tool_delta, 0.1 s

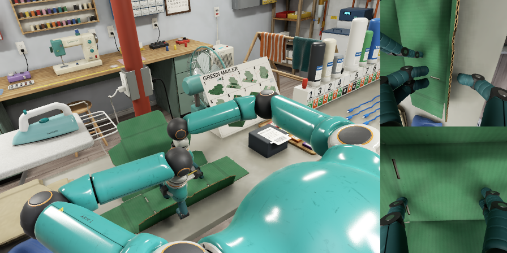R -83 658 740, -2 100 3, -84 -1 -54, 126, tips 0 -76 145, 12 75 147, -12 74 146. L -108 619 609, -18 93 32, 48 37 -80, 45, tips 0 31 130, 12 -31 130, -12 -31 130. Base. Camera 674, -5 49 87, 100 9 0

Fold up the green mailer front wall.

R501499510499501499492t500507503i500496501m500498501 L500507501498498497501t500501500i500500500m500500500
